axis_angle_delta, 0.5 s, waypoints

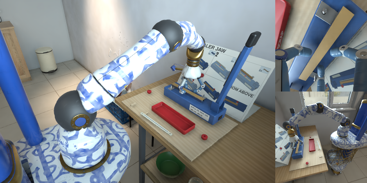R 648 68 840, -1 1 -100, 100 0 -1, 46, tips 0 -31 133, 27 16 133, -27 16 132. Base. Camera -44 -425 1355, 50 68 -54, 80 -60 -1

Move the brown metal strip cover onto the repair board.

position: 0.0 0.1 -0.8; rotation: 0.31 -0.81 0.49 0.1; gripper: 4.0; thumb: 0.0 0.4 0.0; index: -0.4 -0.2 0.0; middle: 0.3 -0.1 0.0
